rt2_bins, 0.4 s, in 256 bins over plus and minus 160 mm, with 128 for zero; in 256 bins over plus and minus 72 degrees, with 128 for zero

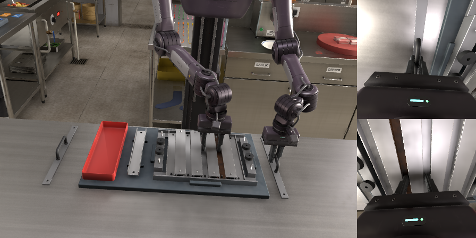R 472 11 44, 0 0 -100, 1 -100 0, 44. L 496 234 27, 0 0 -100, 1 -100 0, 9. Base. Camera 1433 -131 739, -85 2 -52, -2 100 7

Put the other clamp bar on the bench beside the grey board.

0 128 128 127 128 128 128 245 128 128 127 128 128 128 152 128 128 128
